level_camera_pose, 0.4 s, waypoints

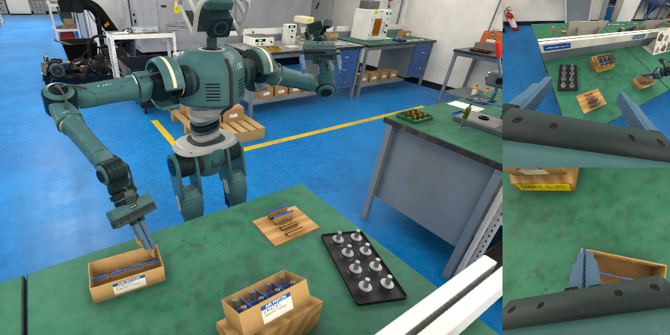R -247 601 610, 44 81 -38, -65 0 -76, 2. L 249 239 1082, 0 48 -88, -100 4 2, 110. Base. Camera 726, 2 51 86, 100 -4 0
R438650402544581462435500424002 L562560521500548412400504502110 B500500500

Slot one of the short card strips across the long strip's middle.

R427654396540581457426500432000
